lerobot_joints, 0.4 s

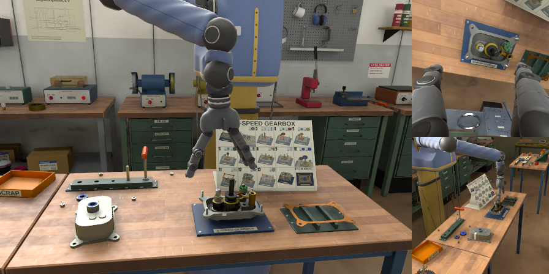R joints 95 31 -111 88 -68 7 43, 842 -171 200, -1 7 -100, -24 97 7, 152, tips 0 -94 176, 15 89 181, -15 92 179. Torso joints 920. Base. Camera 1659 -272 552, -95 6 -31, 6 100 2
{"j1.pos": 94.9, "j2.pos": 31.1, "j3.pos": -111.4, "j4.pos": 87.9, "j5.pos": -68.4, "j6.pos": 7.3, "j7.pos": 43.0, "grip.pos": 100, "thumb_x.pos": 0.0, "thumb_y.pos": -93.9, "thumb_z.pos": 176.3, "index_x.pos": 15.2, "index_y.pos": 88.6, "index_z.pos": 181.0, "middle_x.pos": -15.2, "middle_y.pos": 92.4, "middle_z.pos": 179.0, "t1.pos": 920.1, "forward.pos": 0.0, "left.pos": 0.0, "turn_left.pos": 0.0}

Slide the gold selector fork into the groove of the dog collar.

{"j1.pos": 94.8, "j2.pos": 30.6, "j3.pos": -111.0, "j4.pos": 88.2, "j5.pos": -68.5, "j6.pos": 7.1, "j7.pos": 43.8, "grip.pos": 87, "thumb_x.pos": 0.0, "thumb_y.pos": -76.1, "thumb_z.pos": 176.9, "index_x.pos": 15.2, "index_y.pos": 77.0, "index_z.pos": 178.6, "middle_x.pos": -15.2, "middle_y.pos": 74.6, "middle_z.pos": 178.4, "t1.pos": 920.1, "forward.pos": 0.0, "left.pos": 0.0, "turn_left.pos": 0.0}
